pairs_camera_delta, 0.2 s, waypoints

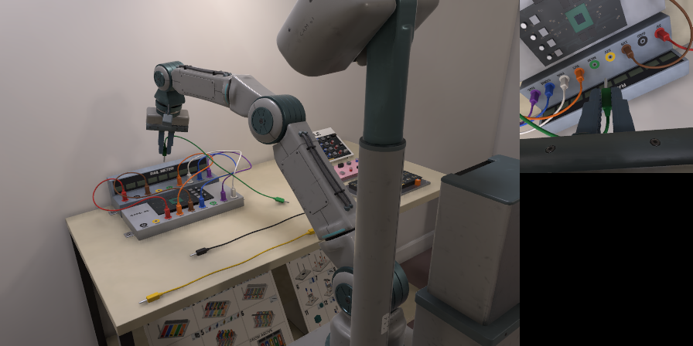R -271 -69 1203, -20 80 57, -96 -3 -29, 11. Base. Camera 570, -5 -92 -39

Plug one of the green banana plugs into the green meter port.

position x=-5 y=+13 z=+26 rotation rx=+7.6 ry=-5.1 rz=-2.9 grip=-11
